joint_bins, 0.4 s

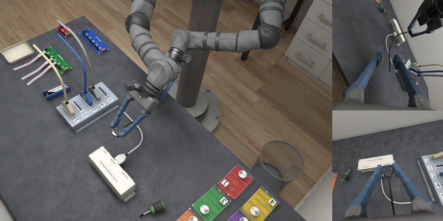R joints 56 10 -37 63 24 -104 -84, 797 -284 149, 57 -51 -64, -66 -75 0, 31. L joints 71 1 -108 95 27 -90 -8, 570 -177 87, 86 -30 -41, 3 -77 64, 36. Camera 1351 -134 1073, -58 0 -82, -11 99 8

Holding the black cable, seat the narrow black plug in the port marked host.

128 128 128 128 128 128 128 0 128 122 126 114 125 139 125 74
